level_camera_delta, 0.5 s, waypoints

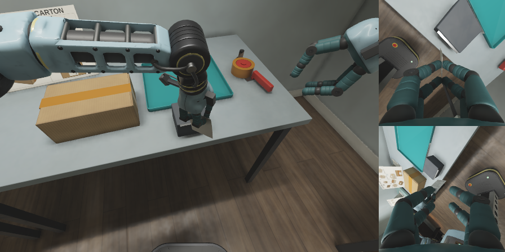R 244 232 310, -56 80 21, 58 56 -60, 27, tips 19 -22 131, 19 22 131, -19 22 131, -19 -22 131. L 25 366 322, 13 97 20, 52 -24 82, 0, tips 19 7 130, 19 -7 130, -19 -6 130, -19 7 130. Base. Head 0 52. Camera 549, 0 79 62, 100 0 0

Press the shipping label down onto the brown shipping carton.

R389556577449541512500t500500500i500500500m500500500r500500500 L448464543502572460500t500498500i500503499m500504499r500496499 B500500500
